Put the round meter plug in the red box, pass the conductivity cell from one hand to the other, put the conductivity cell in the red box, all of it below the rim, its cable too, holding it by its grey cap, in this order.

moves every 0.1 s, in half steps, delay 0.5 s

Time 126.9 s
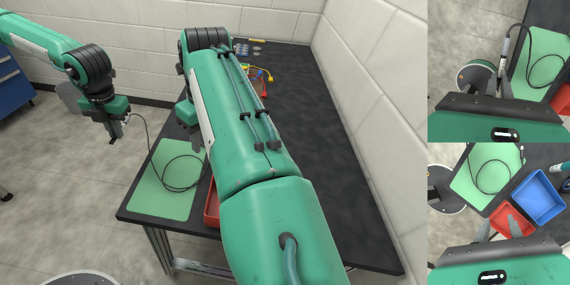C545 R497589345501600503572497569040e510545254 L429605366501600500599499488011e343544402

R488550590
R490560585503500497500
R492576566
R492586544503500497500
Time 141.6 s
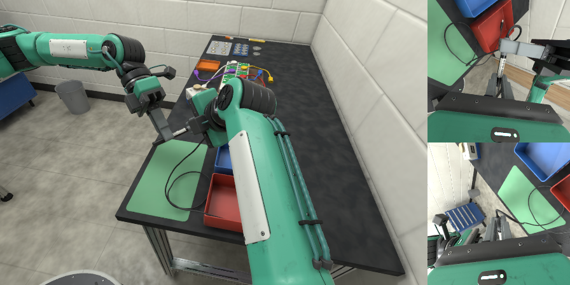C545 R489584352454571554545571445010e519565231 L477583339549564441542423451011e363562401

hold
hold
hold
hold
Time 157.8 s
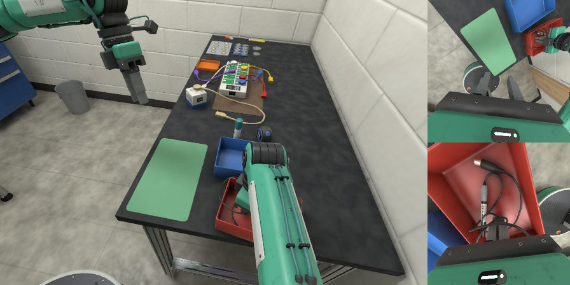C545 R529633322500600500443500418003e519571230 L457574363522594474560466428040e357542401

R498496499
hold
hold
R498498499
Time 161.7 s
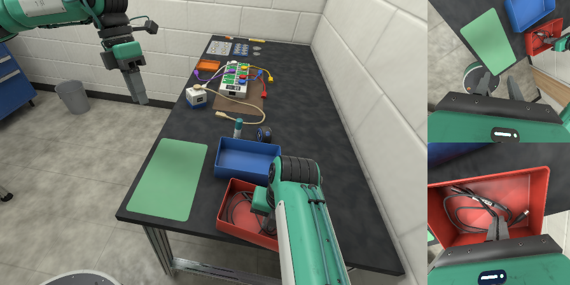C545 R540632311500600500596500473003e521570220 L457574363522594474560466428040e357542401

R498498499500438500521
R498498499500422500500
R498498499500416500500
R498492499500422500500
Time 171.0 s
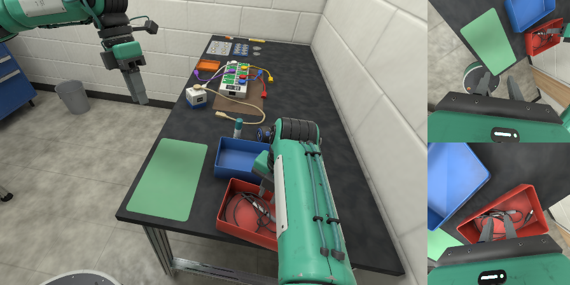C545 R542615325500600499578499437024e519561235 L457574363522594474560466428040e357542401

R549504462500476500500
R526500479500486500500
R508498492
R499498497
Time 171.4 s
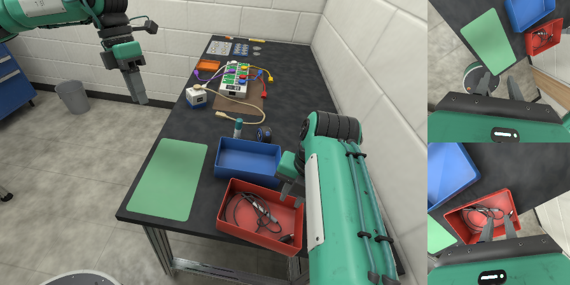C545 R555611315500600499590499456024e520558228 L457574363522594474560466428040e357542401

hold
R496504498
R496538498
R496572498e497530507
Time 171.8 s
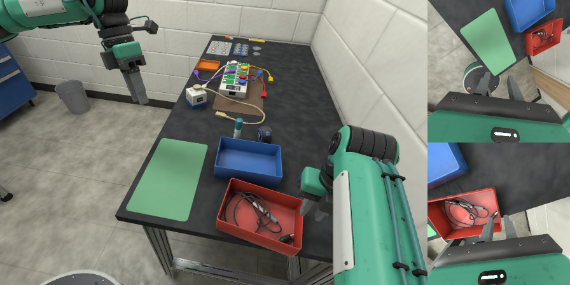C545 R561611310500600499594500467024e521559226 L457574363522594474560466428040e357542401

R496574498
R498552499
R496526498
R496506498
hold
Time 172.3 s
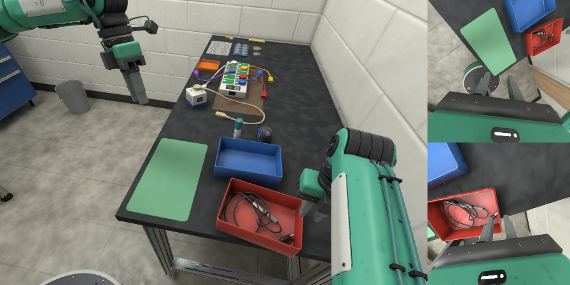C545 R561617310500600499594500467024e521563225 L457574363522594474560466428040e357542401

R498498499500500500476
hold
hold
hold
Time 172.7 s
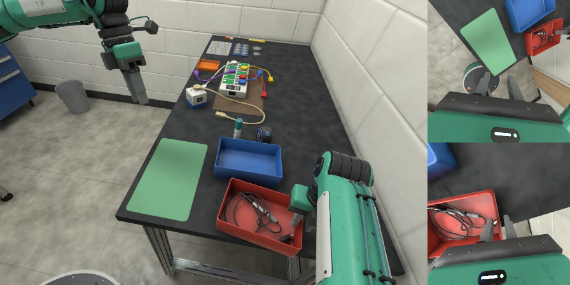C545 R561627310500600499594500467024e521566226 L457574363522594474560466428040e357542401

hold
R494498504500496500500
R488498512500494500500
R479498524500490500500
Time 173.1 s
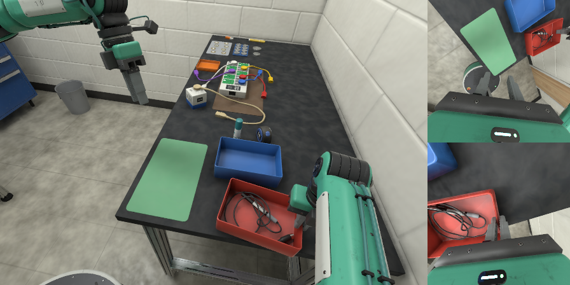C545 R561627310500600499594500467002e521566226 L457574363522594474560466428040e357542401

R472498531500486500500
R469496532500486500500
R472496531500486500500
R476496525500488500500
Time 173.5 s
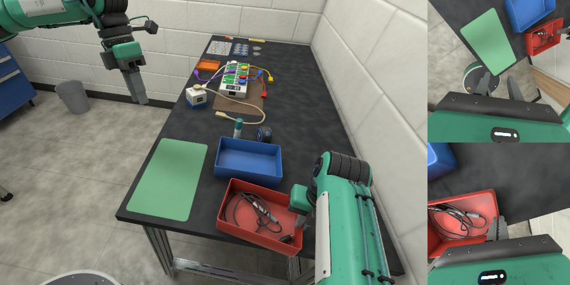C545 R561627310500600499595500468002e520566226 L457574363522594474560466428040e357542401

R484498517500492500500
R491498507
hold
R499496497
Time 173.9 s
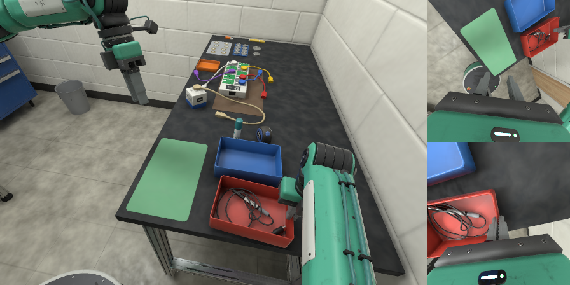C545 R555627318500600499598500478002e519566232 L457574363522594474560466428040e357542401

hold
hold
hold
R499498497500500500524
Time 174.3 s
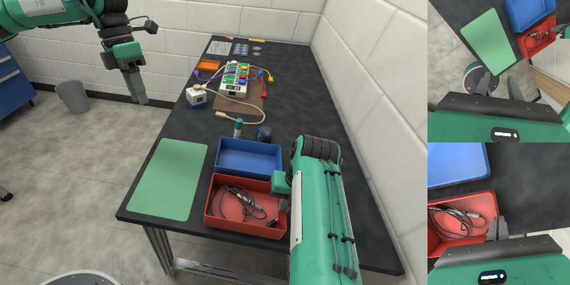C545 R552627321500600499599500483002e519567234 L457574363522594474560466428040e357542401

hold
hold
R498498499
R498480499e499488508
R498450499e500470504
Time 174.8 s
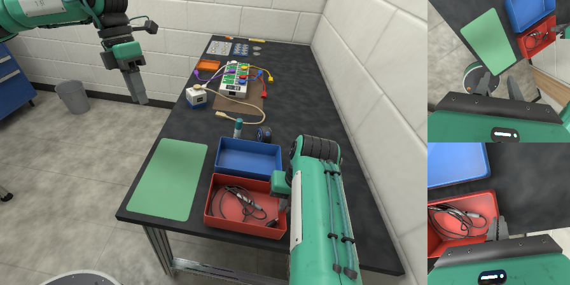C545 R552627321500600499599500483010e519567234 L457574363522594474560466428040e357542401

R496420494500500500514
R489402489
R476402475
R459420454
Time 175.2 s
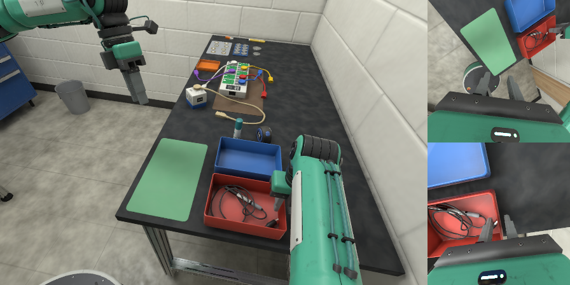C545 R552626321500600499599500483026e519565234 L457574363522594474560466428040e357542401

R445438435502500501500e513476427
R435450427e511480422
R431458423e507486422
R430460425e503488427
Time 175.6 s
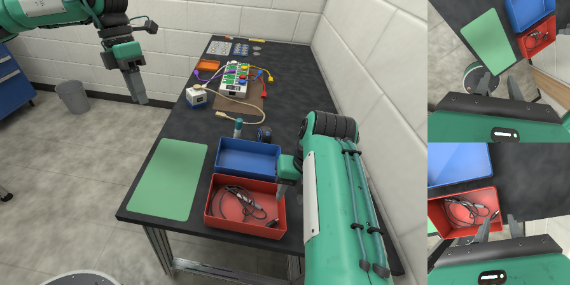C545 R550607318500600499599500483040e520557230 L457574363522594474560466428040e357542401

R430460425
R430460425
R436466430
R448472443
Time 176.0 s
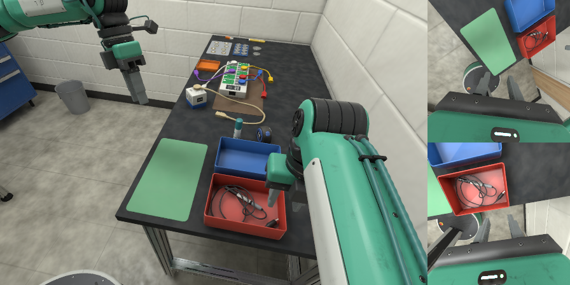C545 R537595304501600500599499483040e522552212 L457574363522594474560466428040e357542401

R465482464499500502500
R484492487
R494498498
hold
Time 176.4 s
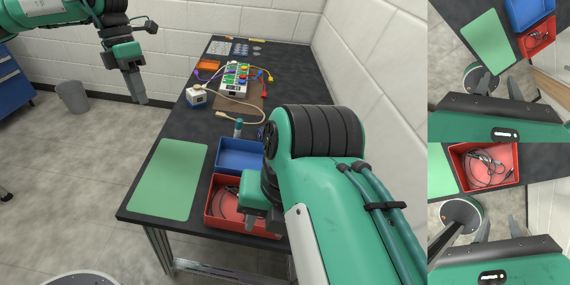C545 R524588290501600501599499483040e522550199 L457574363522594474560466428040e357543401

hold
hold
hold
R498498499
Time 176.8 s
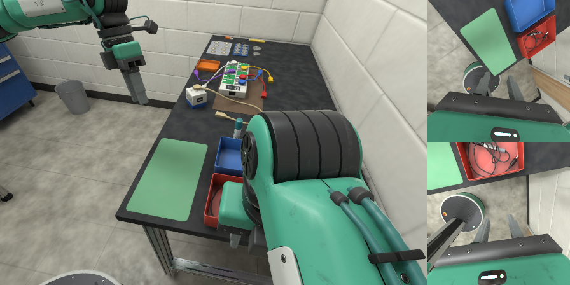C545 R518585284500600500599500483040e521549192 L457574363522594474560466428040e357543401

hold
hold
hold
hold
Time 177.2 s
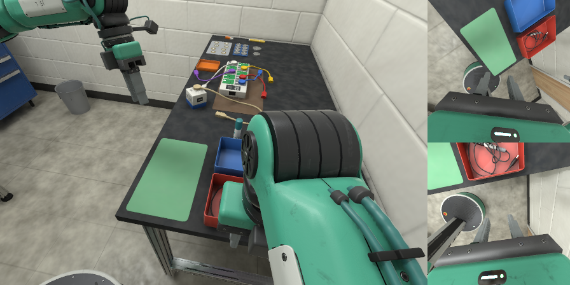C545 R518585283500600500599500483040e521549192 L457574363522594474560466428040e357543401

hold
hold
hold
hold
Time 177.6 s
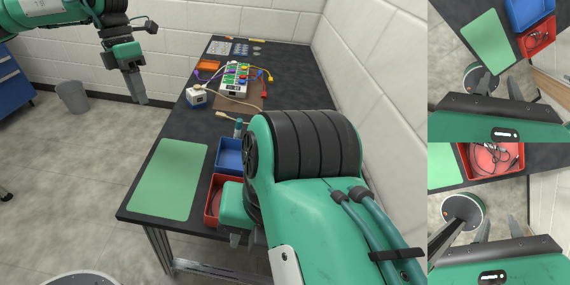C545 R518585284500600500599500483040e521549192 L457574363522594474560466428040e357543401

done
